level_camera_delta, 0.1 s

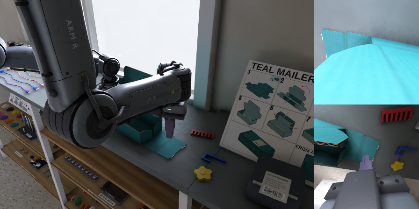R 32 500 644, -1 100 0, 97 1 -26, 0. L -184 550 846, 1 100 0, 74 -1 -67, 7. Base. Camera 565, -1 52 86, 100 2 0

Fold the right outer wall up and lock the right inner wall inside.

R513510488500519499503 L496509497500500500497
